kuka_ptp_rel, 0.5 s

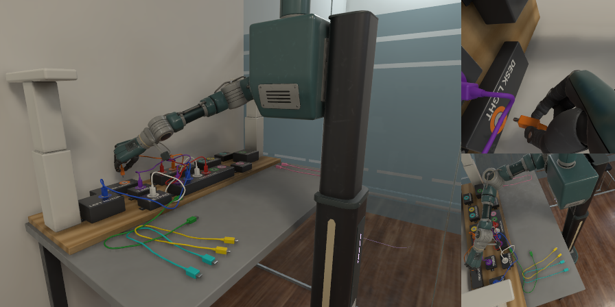R joints 73 8 -103 73 25 -32 10, 654 155 106, 67 -13 -73, 18 98 0, 1, tips 16 36 124, 16 60 125, 7 45 63, -10 43 56, -22 42 51. Torso joints 754. Base. Camera -286 701 402, 60 -77 -23, -79 -61 -1

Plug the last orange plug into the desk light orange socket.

PTP_REL {A1 -7.19, A2 1.54, A3 3.61, A4 3.15, A5 -20.24, A6 -4.69, A7 5.42}
GRIP(0.0)
SET_thumb({thumb_x -0.6, thumb_y 0.2, thumb_z 0.0})
